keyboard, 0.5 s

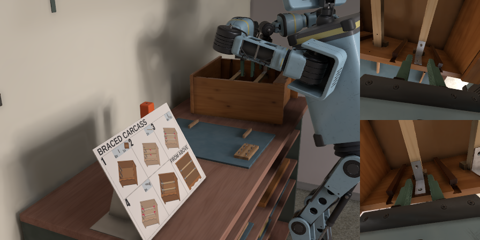R 443 586 2262, 2 100 4, -92 0 39, 34. L 300 531 1938, 0 100 0, 92 0 -39, 34. Base. Camera 750, -1 36 93, 100 2 0

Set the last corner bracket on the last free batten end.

R> a1 r11 s3 L> a23 s13 q5
